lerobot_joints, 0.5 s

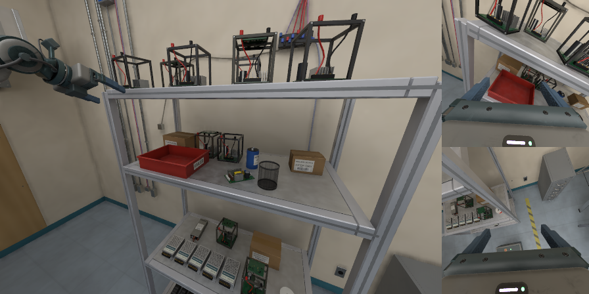R joints 12 112 137 94 -60 -121, 435 -379 1361, 49 5 -87, -13 -98 -13, 110. L joints 31 116 94 -74 52 30, 495 626 1698, 92 10 -37, 22 -93 30, 110. Torso joints 925. Camera 137 37 1680, 88 37 -31, 39 -92 0
{"right_j1.pos": 12.2, "right_j2.pos": 111.7, "right_j3.pos": 136.6, "right_j4.pos": 94.2, "right_j5.pos": -60.4, "right_j6.pos": -121.2, "right_grip.pos": 100, "left_j1.pos": 31.3, "left_j2.pos": 116.4, "left_j3.pos": 93.7, "left_j4.pos": -73.7, "left_j5.pos": 52.4, "left_j6.pos": 29.8, "left_grip.pos": 100, "t1.pos": 924.6}

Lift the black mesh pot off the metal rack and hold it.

{"right_j1.pos": 7.9, "right_j2.pos": 94.3, "right_j3.pos": 134.2, "right_j4.pos": 93.9, "right_j5.pos": -60.4, "right_j6.pos": -121.0, "right_grip.pos": 100, "left_j1.pos": 31.5, "left_j2.pos": 106.5, "left_j3.pos": 102.0, "left_j4.pos": -75.2, "left_j5.pos": 53.6, "left_j6.pos": 28.6, "left_grip.pos": 100, "t1.pos": 924.7}
